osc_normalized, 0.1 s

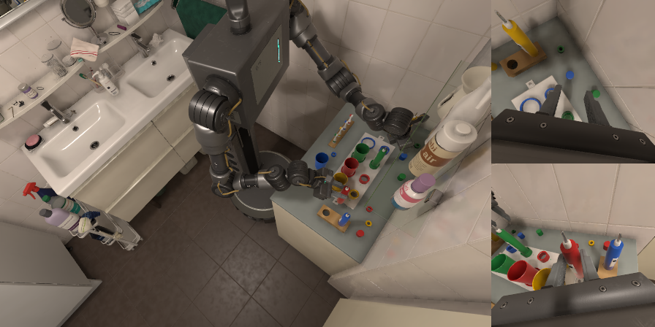R 512 -177 150, 82 22 -53, 25 -97 0, 27. L 659 119 142, 36 24 -90, 55 -84 0, 44. Base. Camera 470 -590 1093, -34 34 -88, 87 47 -16

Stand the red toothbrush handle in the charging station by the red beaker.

[0.050, 0.133, -0.003, 0.005, 0.005, 0.035, 0.62, 0.080, 0.111, -0.038, 0.015, -0.019, 0.007, 0.20, 0.000, 0.000, 0.000]
